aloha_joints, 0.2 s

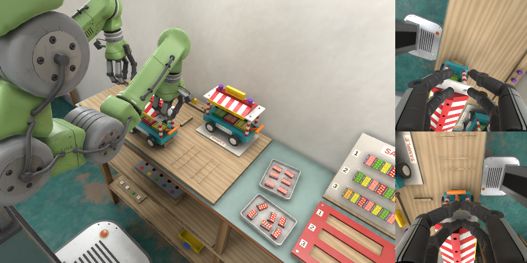R joints -12 -39 91 59 134 141 -41, 419 -90 183, -1 15 -99, -100 -3 0, 0, tips 19 -8 146, 18 5 146, -18 6 146, -18 -6 146. L joints -4 -34 87 64 72 -153 -90, 434 146 201, 1 -11 -99, 95 31 -2, 24, tips 18 20 147, 18 -19 147, -18 -20 146, -18 19 147. Torso joints 797. Base. Camera -24 -585 732, 56 46 -69, 66 -75 4
[-0.066, -0.600, 1.510, 1.119, 1.251, -2.676, -1.575, 0.19, 0.018, 0.020, 0.147, 0.018, -0.019, 0.147, -0.018, -0.020, 0.146, -0.018, 0.019, 0.147, -0.204, -0.678, 1.581, 1.036, 2.340, 2.461, -0.723, 0.00, 0.019, -0.008, 0.146, 0.018, 0.005, 0.146, -0.018, 0.006, 0.146, -0.018, -0.006, 0.146, 0.797, 0.000, 0.000, 0.000]

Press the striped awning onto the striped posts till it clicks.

[-0.095, -0.632, 1.494, 1.174, 1.276, -2.688, -1.669, 0.12, 0.018, 0.015, 0.147, 0.018, -0.014, 0.147, -0.018, -0.016, 0.146, -0.018, 0.014, 0.147, -0.204, -0.678, 1.581, 1.036, 2.341, 2.461, -0.723, 0.00, 0.019, -0.005, 0.145, 0.018, 0.001, 0.144, -0.018, 0.001, 0.144, -0.018, -0.001, 0.145, 0.797, 0.000, 0.000, 0.000]
